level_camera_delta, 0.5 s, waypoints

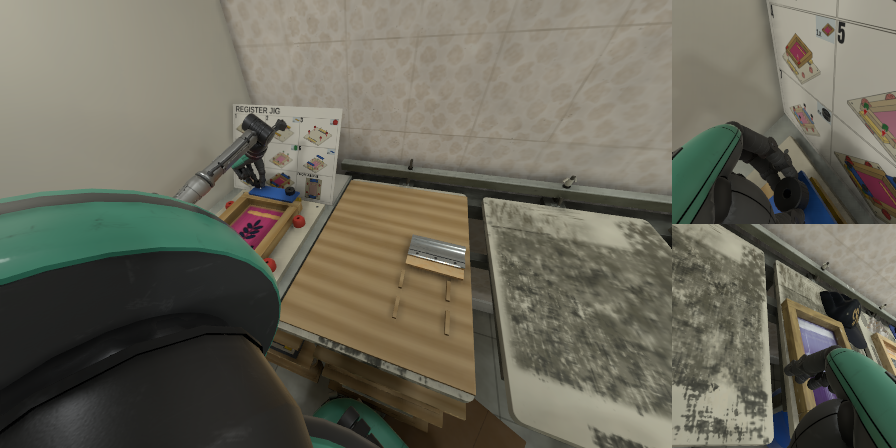R 537 336 -70, 5 100 1, 72 -4 69, 96, tips 15 -12 123, 21 106 124, 4 106 125, -13 107 122, -28 104 102. L -295 405 643, 0 100 0, 86 0 -51, 22, tips 14 -28 124, 24 -65 125, 5 -64 125, -10 -43 56, -22 -42 51. Base. Head 45 38. Camera 1288, -5 69 72, 100 8 0

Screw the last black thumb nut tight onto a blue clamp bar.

R500500500t500500500 L501509500500500500485t503465485i497521492m500517492r500501500l500500500 B500500500 E500500
